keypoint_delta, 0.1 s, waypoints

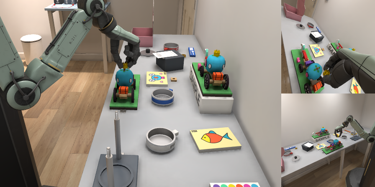R -59 383 920, 0 100 -1, 86 0 51, 14, tips 19 38 149, 31 71 151, 8 71 149, -13 51 67. Base. Camera 558, 0 49 87, 100 0 0

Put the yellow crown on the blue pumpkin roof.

R493508535512501509488501496t501508498i499493498m500497499r500499500 B500500500
